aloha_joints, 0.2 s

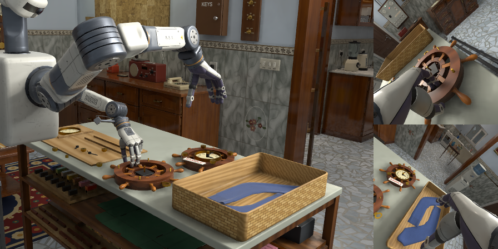R joints 27 119 -17 116 108 -54 18, 435 -449 353, 0 0 -100, 100 0 0, 96, tips 15 -12 123, 21 106 124, 4 106 125, -13 107 122, -28 104 102. L joints 75 26 -98 99 90 -40 -26, 451 -51 40, 1 -4 -100, 5 100 -4, 42, tips 15 -18 124, 23 -75 126, 6 -75 126, -10 -40 62, -21 -39 56. Torso joints 711. Base. Camera -483 -1298 599, 69 68 -25, 71 -70 3
[1.303, 0.457, -1.716, 1.725, 1.567, -0.706, -0.460, 0.44, 0.015, -0.018, 0.124, 0.023, -0.075, 0.126, 0.006, -0.075, 0.126, -0.010, -0.040, 0.062, -0.021, -0.039, 0.056, 0.463, 2.076, -0.300, 2.016, 1.876, -0.937, 0.316, 1.00, 0.015, -0.012, 0.123, 0.021, 0.106, 0.124, 0.004, 0.106, 0.125, -0.013, 0.107, 0.122, -0.028, 0.104, 0.102, 0.711, 0.000, 0.000, 0.000]

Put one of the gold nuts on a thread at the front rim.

[1.326, 0.475, -1.683, 1.745, 1.643, -0.764, -0.544, 0.40, 0.015, -0.021, 0.124, 0.023, -0.073, 0.126, 0.006, -0.073, 0.126, -0.010, -0.040, 0.066, -0.021, -0.039, 0.059, 0.464, 2.076, -0.301, 2.017, 1.877, -0.937, 0.316, 1.00, 0.015, -0.012, 0.123, 0.021, 0.106, 0.124, 0.004, 0.106, 0.125, -0.013, 0.107, 0.122, -0.028, 0.104, 0.102, 0.711, 0.000, 0.000, 0.000]
